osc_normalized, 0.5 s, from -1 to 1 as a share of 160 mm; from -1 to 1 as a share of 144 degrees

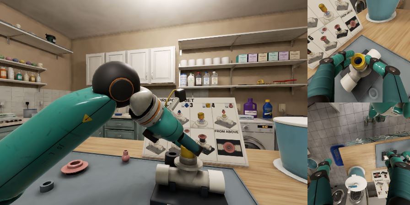R 320 -300 493, 1 0 -100, 0 100 0, 126, tips 0 -75 146, 12 74 147, -12 74 147. L 534 61 141, 70 -40 -59, -62 -75 -23, 27, tips 0 22 145, 12 -18 145, -12 -25 146. Base. Head 20 1. Camera 193 31 255, 94 34 -2, 34 -94 0

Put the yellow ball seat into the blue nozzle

[0.000, 0.000, 0.000, 0.000, 0.000, 0.000, -1.00, 0.000, 0.000, 0.000, 0.000, 0.000, 0.000, 0.000, 0.000, 0.000, 0.000, -0.001, -0.048, 0.000, 0.000, 0.000, 0.81, 0.000, 0.000, 0.000, 0.000, 0.000, 0.000, 0.000, 0.000, 0.000, 0.000, 0.000, 0.000, 0.000, 0.000]
